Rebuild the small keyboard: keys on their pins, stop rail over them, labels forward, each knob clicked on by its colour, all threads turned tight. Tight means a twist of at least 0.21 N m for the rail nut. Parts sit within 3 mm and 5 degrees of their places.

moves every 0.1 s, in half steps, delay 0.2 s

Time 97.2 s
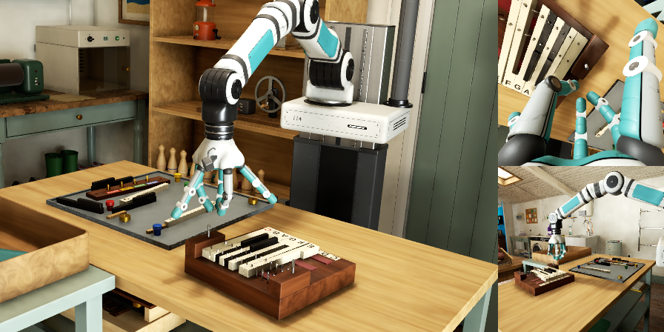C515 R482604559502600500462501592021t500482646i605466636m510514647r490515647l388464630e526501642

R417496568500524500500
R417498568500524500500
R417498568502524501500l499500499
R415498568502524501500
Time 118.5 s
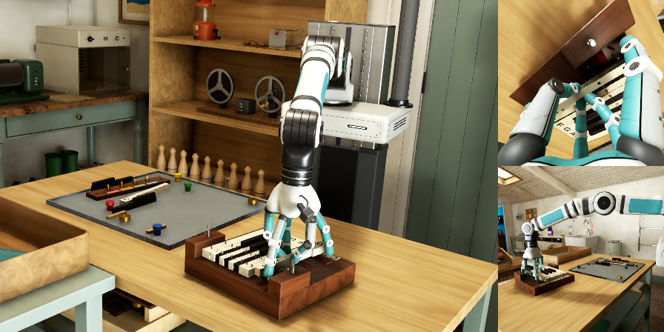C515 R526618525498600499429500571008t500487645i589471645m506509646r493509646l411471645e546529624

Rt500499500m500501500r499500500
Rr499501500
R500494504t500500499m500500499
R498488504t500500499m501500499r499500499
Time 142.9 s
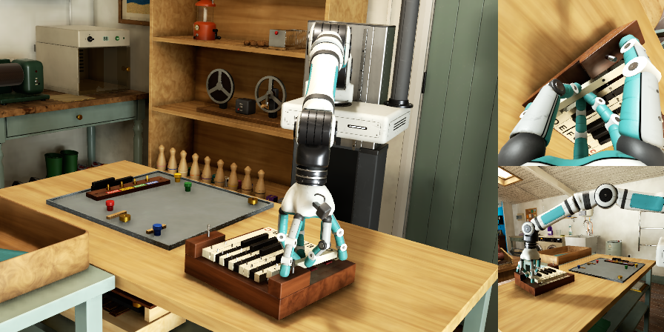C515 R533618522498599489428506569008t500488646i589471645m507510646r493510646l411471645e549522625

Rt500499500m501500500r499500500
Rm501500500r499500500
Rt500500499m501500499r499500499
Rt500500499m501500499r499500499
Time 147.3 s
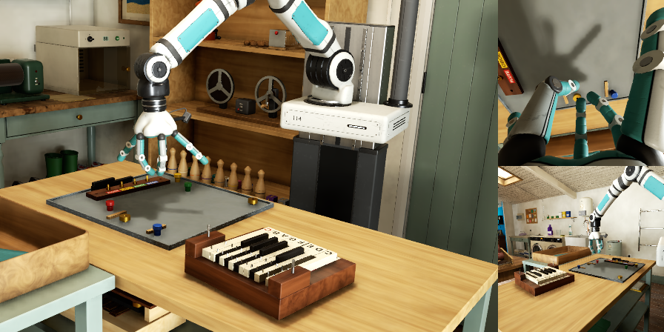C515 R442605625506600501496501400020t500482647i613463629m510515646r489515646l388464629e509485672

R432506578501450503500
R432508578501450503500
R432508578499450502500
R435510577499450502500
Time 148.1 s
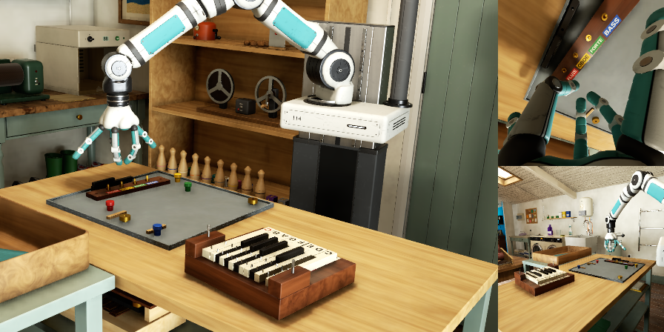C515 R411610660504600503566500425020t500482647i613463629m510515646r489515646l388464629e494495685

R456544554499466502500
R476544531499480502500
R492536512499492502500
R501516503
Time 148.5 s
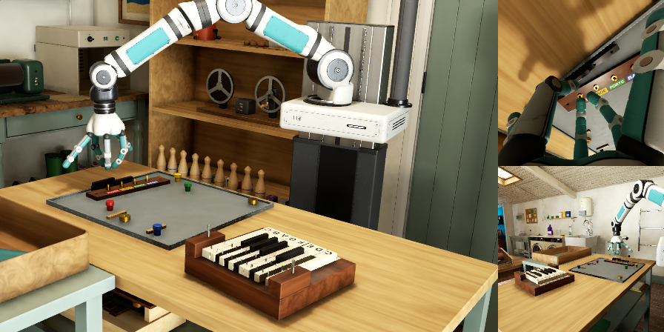C515 R403619669503600503580499440020t500482647i613463629m510515646r489515646l388464629e486504689

hold
hold
hold
R501510498
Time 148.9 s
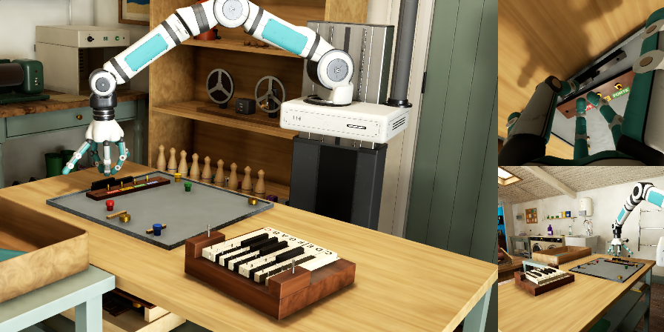C515 R403622669503600503581500441020t500482647i613463629m510515646r489515646l388464629e486505689

R501522498
R503526499502500501500
R504522502
R504510502
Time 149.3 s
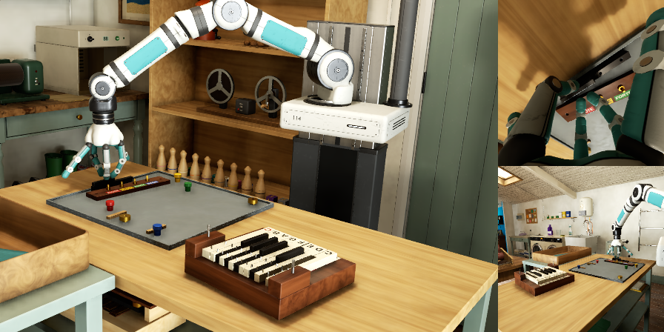C515 R403626669503600504580500441020t500482647i613463629m510515646r489515646l388464629e485508689

hold
hold
R503498499
hold
hold
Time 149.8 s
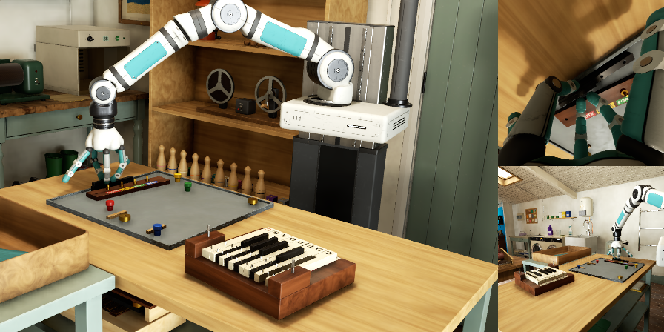C515 R403627669502600504580500441020t500482647i613463629m510515646r489515646l388464629e484509689

R504500502t500504500m498498500r502498500
R504502502t500505500m498496500r503496500
R502502501t500505500
Rt500505500m497496500r503496500
Rm497496500r503496500
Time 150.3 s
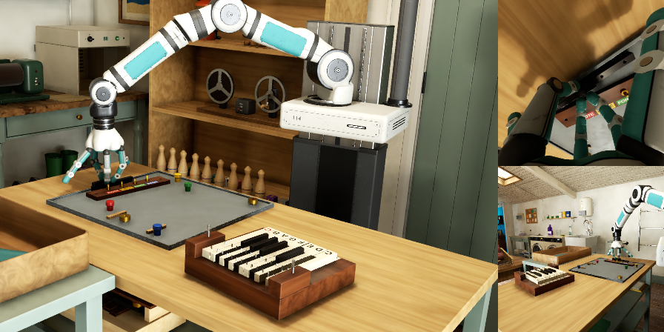C515 R403628669502600504580500441013t500486647i613463629m509512647r491512647l388464629e484509688

R502496501t500505497i499500501m497497498r503496498
R502492501t500516489i496501504m492488491r508488491l504501504
R502486501t500526480i494502505m487481483r513480483l506502505
R504476502t500528478i494502506m486479482r515479481
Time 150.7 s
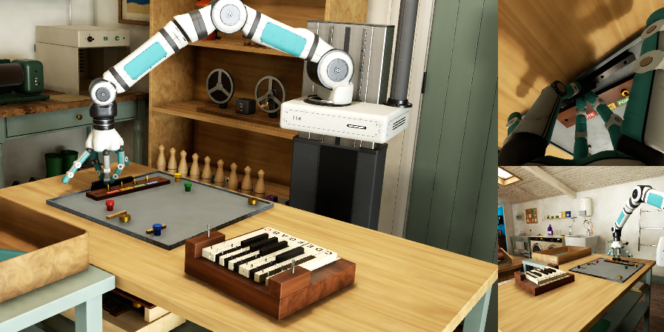C515 R403628669502600504580500441009t500488647i612463630m507511646r493510647l388464630e484509688

R504466500i494502505r514479482l506502505
R506448496500502500500i494502505l506502505
R512436488500508500500i494502505l506502505
R532434467500522500500i494502504l506502504
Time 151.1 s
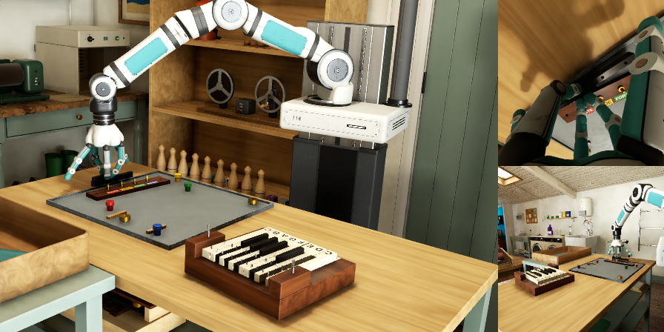C515 R403622669502600504580500440007t500489646i606465635m506510645r494510646l394466635e486505689

R552440443500536500500i497501502r513478482l506502504
R564450429500546500500
R571464424498550499500i497501502l505501503
R572474422498552499500
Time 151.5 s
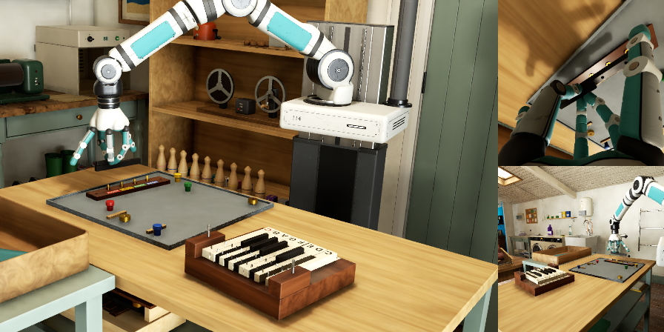C515 R413608657503600503563501422007t500489646i599467640m506510645r494510646l402468641e494494685

R572478422500552500500
R572482422500552500500
R573486420500552500500t500527480i499501501m488479483l502501501
R573488420498554499500
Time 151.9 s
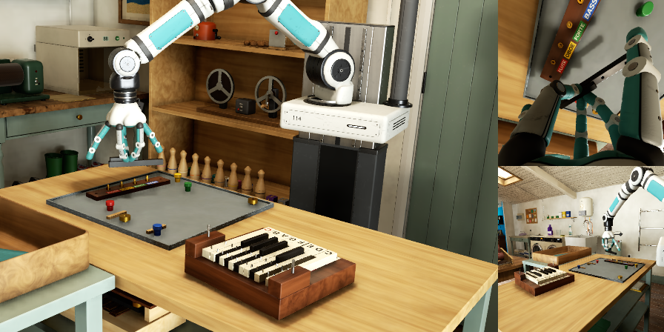C515 R429603640503600502528501404007t500489646i597468642m506510645r494510646l405469643e503486679

R573490420498554499500
R572492422500554500500i501499499r512478482l502501501
R572494422500554500500
R571494419500552500500
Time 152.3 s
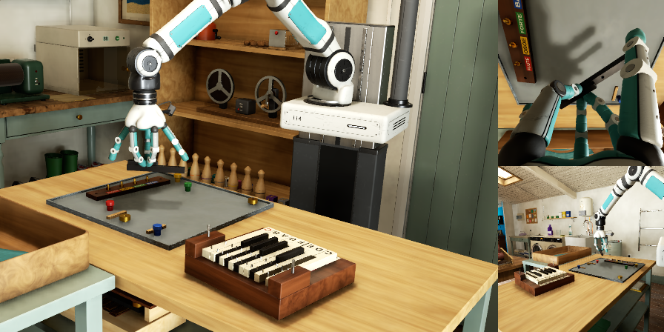C515 R443602624503600500493501400007t500489646i596469642m506510645r494510646l407470644e511483672

R573494420498552499500i499500500l502500501
R573496420498554499500
R572496422500554500500i498501501
R572498422500554500500i497501502m489478483r512477482
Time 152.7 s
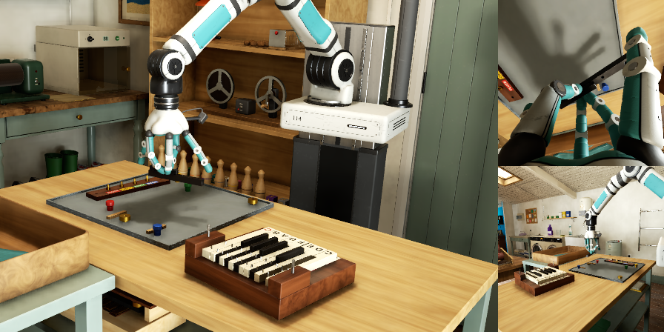C515 R460601604503600499449501414007t500489646i596468642m506510645r494510646l409470645e519482665

R572500422498554499500
R572498422498554499500
R572498422498552499500
R571500419498552499500
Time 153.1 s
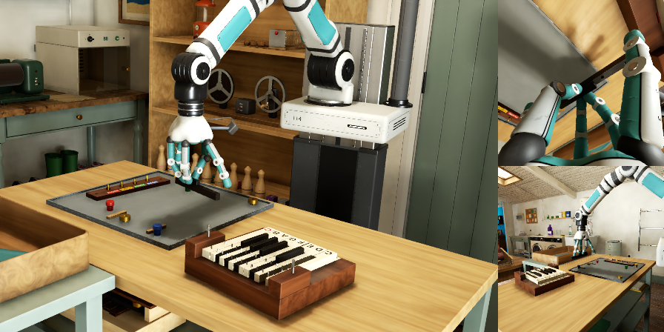C515 R476601586502600498419501441007t500489646i593469644m507510645r494510646l410470645e525484657

R570500421500554500500
R570500421500554500500
R572500422498554499500
R572502422498554499500
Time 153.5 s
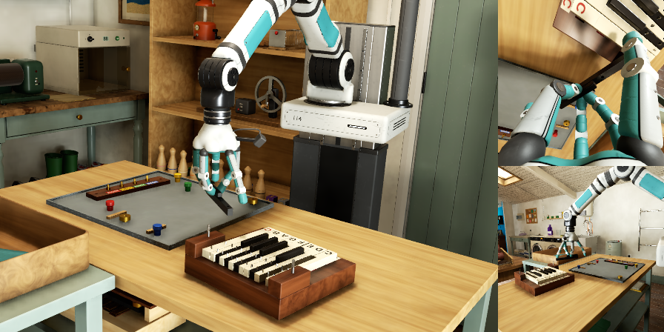C515 R492601568501600498402500478007t500489646i593469644m507510645r494510646l410470645e532488648

R570502421498552499500
R569504423498552499500
R569504423498554499500
R570504421500554500500
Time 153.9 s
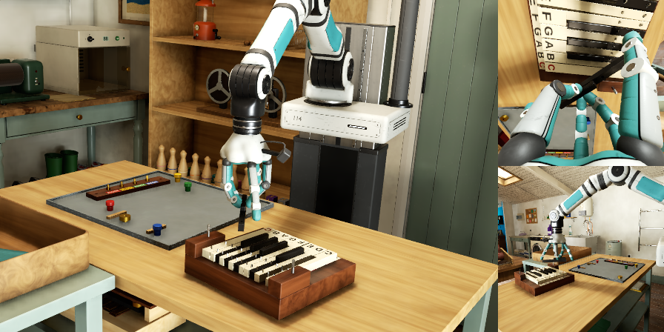C515 R508602550500600498402501518007t500489646i593469644m507510645r494510646l410470645e538497639

R569508423500552500500i501500499m489478483r511477481
R568512426498550499500
R561516434498546499500
R543524454498534499500i498501501r511477482
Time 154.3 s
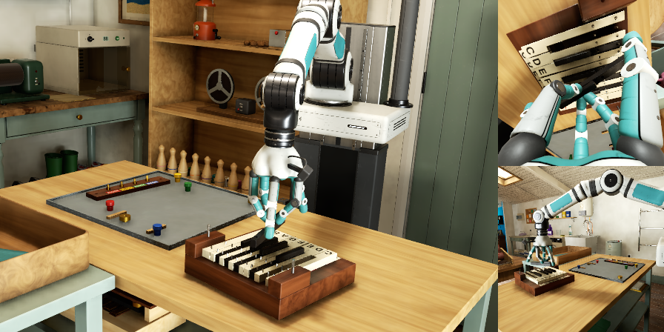C515 R522604534499600498414500551007t500489646i593470644m507509645r494509646l410470645e545512629

R523530476498520499500
R509518491
hold
R499498502
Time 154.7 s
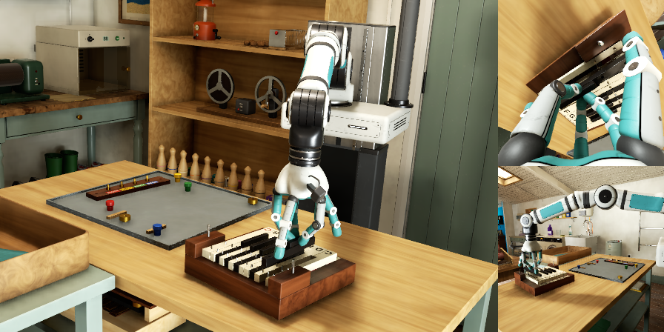C515 R530610525499600499427500569007t500489646i592470644m507509645r494509646l410470645e548525624

hold
R498498504
hold
R500502504496502503500i499500500m490478483r510476482
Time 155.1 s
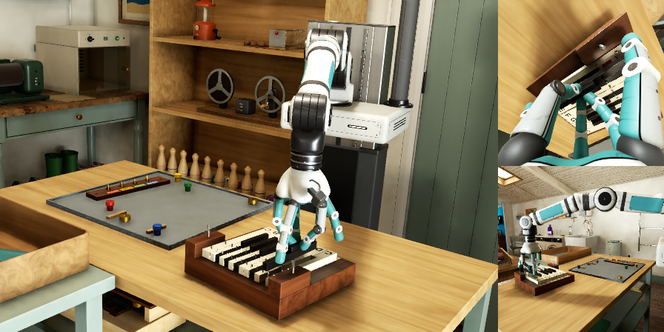C515 R530610524499600498427501568007t500489646i592470644m507509645r494509646l410470645e548525624

R501506503496504504500
R503506504496504504500i498500500
R501504503
R501504503
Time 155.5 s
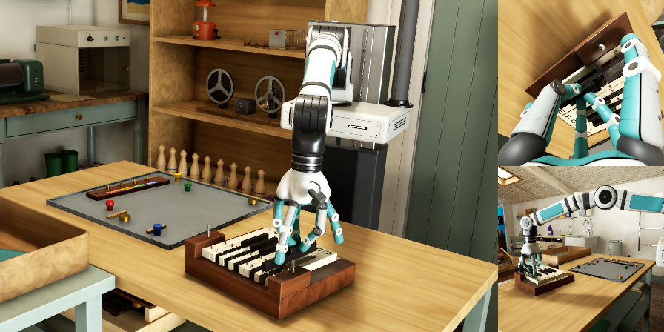C515 R530612524497600496428501570006t500489646i590471645m507509645r494509646l410470645e548523625

R498508504
R498508504
R499508502
R499508502
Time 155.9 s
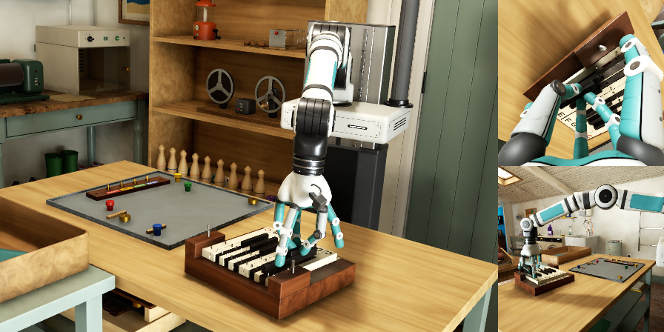C515 R530614524496600495429501570007t500489646i589471645m507509645r494509646l410470645e548523625

R501508503
R501506503
hold
hold
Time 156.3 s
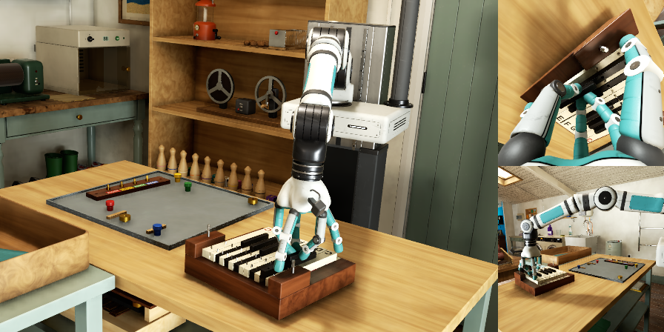C515 R530616524496600495429501570007t500489646i589471645m506509645r494509646l410470645e548525624

Rt500527479m491477484r510476482
hold
Rt500518489m494486491r507486490
R499500502t500503499m499497499r501497499
Rt500499500m500501500r500501500
hold
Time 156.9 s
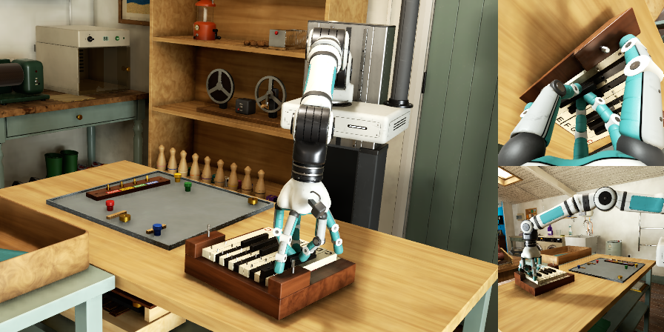C515 R530616524496600495429501570007t500489646i589471645m507510645r493510646l410470645e549525624

Rt500500499m501500499r500500499
R500494504t500499499m501500499r500500499
R500486504t500497499i502500499m502502499r498501499l499500499
R498478504m502502499r498502499
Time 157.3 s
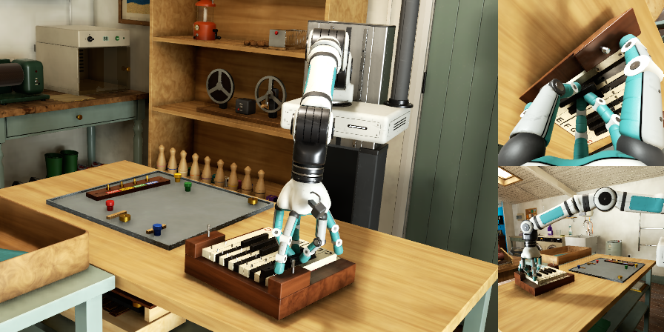C515 R530616524496600495429501570011t500487646i589471645m507512646r493512646l410470645e549525624

R498476504t500498500m502501500
Ri507498497m501500501r499501501l493498496
Rt500499501i514495492m501500501r499501501l486496491
Ri513496492l484495490
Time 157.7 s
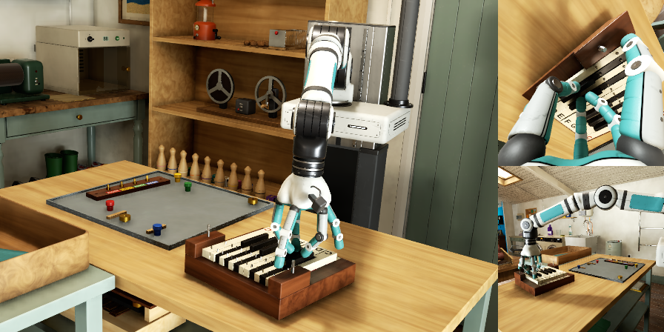C515 R530613524496600495429501570017t500484646i592470643m510513645r491513645l408470644e549523625

Ri513496491m500501501l486495490
Ri510497492l491497493
Ri508497494l495498495
R499496506
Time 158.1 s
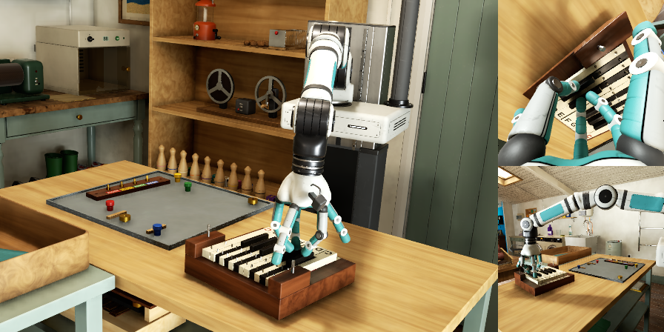C515 R530613524496600495429501570018t500483647i606466635m510514646r490514646l392465633e549523625

Rl498500498
Ri501500499l498500499
hold
hold
